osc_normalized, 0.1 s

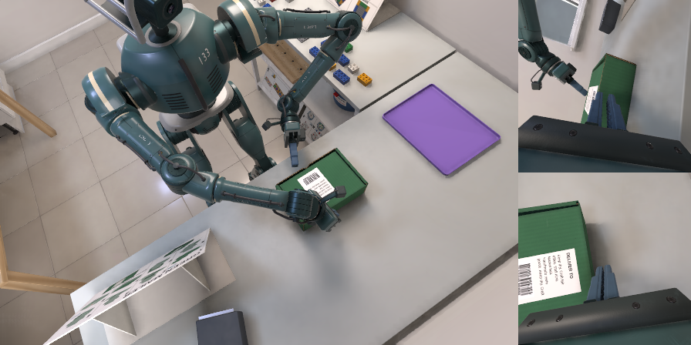R 591 153 891, 13 47 -87, 99 0 15, 2. L 377 162 874, 86 -47 -19, -22 1 -98, 9. Base. Camera 777 -71 1765, -44 12 -89, 52 84 -14

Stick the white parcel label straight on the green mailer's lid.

[-0.028, -0.018, 0.114, 0.005, -0.022, 0.006, 0.24, -0.027, 0.114, 0.049, -0.003, 0.017, 0.004, 0.27, 0.000, 0.000, 0.000]
